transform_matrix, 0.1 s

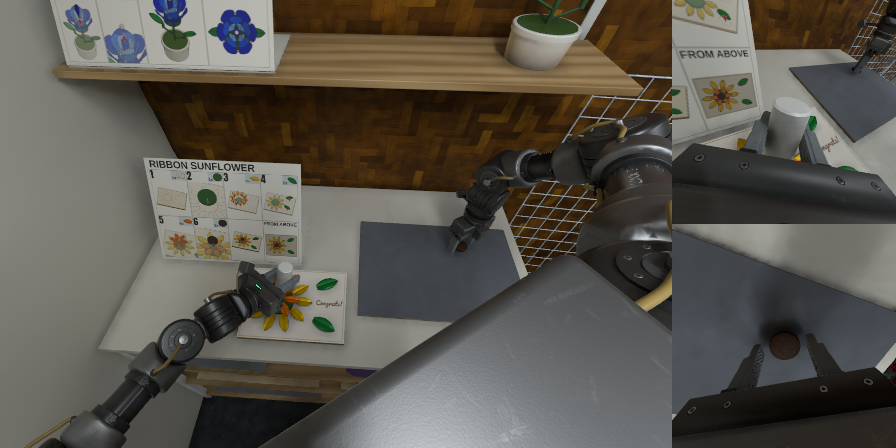R 384 -618 34, 0 0 -100, -5 -100 0, 58. L 506 -118 96, 35 -84 -42, -92 -38 0, 36. Base. Head -29 51. Camera 116 -38 776, 55 -31 -78, -49 -87 0
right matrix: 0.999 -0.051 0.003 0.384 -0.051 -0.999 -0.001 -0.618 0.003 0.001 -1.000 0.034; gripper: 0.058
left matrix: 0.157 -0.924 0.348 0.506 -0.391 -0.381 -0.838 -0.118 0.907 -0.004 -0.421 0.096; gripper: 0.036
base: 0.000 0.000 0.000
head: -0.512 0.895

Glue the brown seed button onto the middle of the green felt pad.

right matrix: 0.999 -0.051 0.003 0.384 -0.051 -0.999 -0.002 -0.618 0.003 0.002 -1.000 0.034; gripper: 0.031
left matrix: 0.159 -0.924 0.346 0.505 -0.391 -0.381 -0.838 -0.117 0.906 -0.002 -0.423 0.094; gripper: 0.027
head: -0.509 0.895
